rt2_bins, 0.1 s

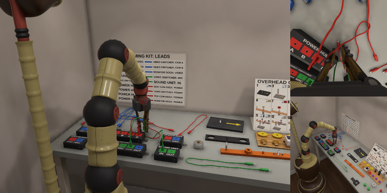R 576 102 856, 0 0 -100, 77 -64 0, 21. Base. Camera -564 -446 1489, 86 40 -33, 41 -91 -4

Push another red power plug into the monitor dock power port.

0 128 129 124 128 128 128 215 128 128 128
